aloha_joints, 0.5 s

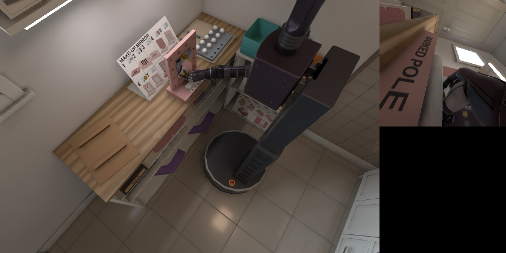R joints 4 21 -32 85 -34 14 -8, 501 -38 876, 93 10 -34, 3 94 34, 10, tips 15 24 104, 15 55 105, 5 37 53, -8 36 47, -18 35 43. Torso joints 780. Base. Camera -22 556 1817, 29 -32 -90, -79 -61 -4
[0.070, 0.371, -0.566, 1.482, -0.598, 0.250, -0.144, 0.12, 0.015, 0.024, 0.104, 0.015, 0.055, 0.105, 0.005, 0.037, 0.053, -0.008, 0.036, 0.047, -0.018, 0.035, 0.043, 0.780, 0.000, 0.000, 0.000]

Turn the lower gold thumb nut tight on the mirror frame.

[0.071, 0.371, -0.567, 1.482, -0.598, 0.251, -0.144, 0.21, 0.015, 0.017, 0.104, 0.016, 0.058, 0.105, 0.005, 0.037, 0.054, -0.008, 0.035, 0.048, -0.018, 0.034, 0.044, 0.780, 0.000, 0.000, 0.000]
